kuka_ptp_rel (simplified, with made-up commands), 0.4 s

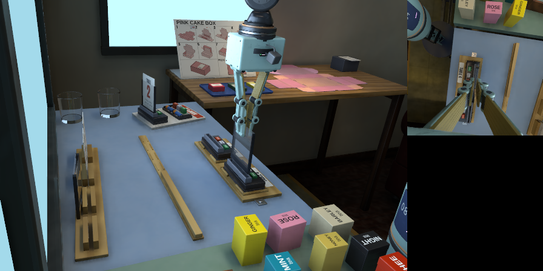R joints 12 24 127 1 29 -122, 596 -116 1042, 1 1 -100, 95 33 1, 6. Torso joints 163. Base. Camera 771 753 1402, -7 -91 -41, -100 5 7

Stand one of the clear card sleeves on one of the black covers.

PTP_REL {A1 0.06, A2 0.16, A3 0.03, A4 -0.03, A5 -0.18, A6 -0.03}
GRIP(4.0)
